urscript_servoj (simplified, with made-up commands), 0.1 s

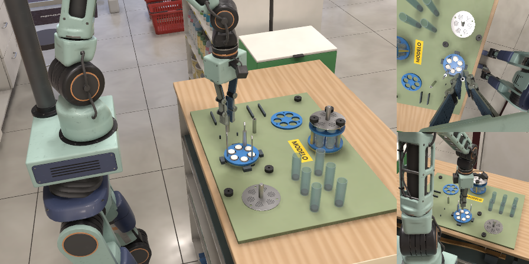R joints -24 12 -30 126 9 44 49, 394 -21 170, 0 0 -100, -87 -49 0, 10. Torso joints 439. Base. Camera 148 -1032 832, 13 82 -56, 98 -20 -7
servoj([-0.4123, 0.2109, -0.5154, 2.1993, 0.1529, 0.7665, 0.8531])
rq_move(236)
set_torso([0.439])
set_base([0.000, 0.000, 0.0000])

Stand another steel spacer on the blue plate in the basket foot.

servoj([-0.4205, 0.2116, -0.5115, 2.2078, 0.1534, 0.7525, 0.8638])
rq_move(243)
